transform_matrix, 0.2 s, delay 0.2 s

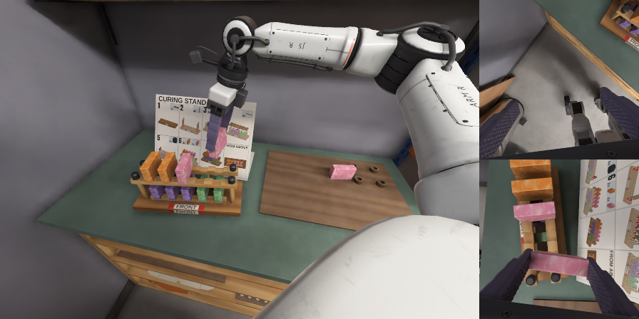R 541 -260 242, 22 16 -96, 59 -80 0, 83. L 480 216 404, 0 0 -100, 0 -100 0, 128. Base. Head -36 40. Camera 139 -50 534, 62 -45 -64, -59 -81 0
right matrix: 0.773 0.595 0.222 0.541 0.572 -0.804 0.163 -0.260 0.275 0.001 -0.961 0.242; gripper: 0.083
left matrix: 1.000 0.000 0.001 0.480 0.000 -1.000 0.001 0.216 0.001 -0.001 -1.000 0.404; gripper: 0.128
base: 0.000 0.000 0.000
head: -0.627 0.697

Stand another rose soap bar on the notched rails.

right matrix: 0.621 0.763 0.180 0.547 0.734 -0.647 0.208 -0.201 0.275 0.003 -0.962 0.211; gripper: 0.073
left matrix: 1.000 0.000 0.000 0.480 0.000 -1.000 0.000 0.216 0.000 0.000 -1.000 0.404
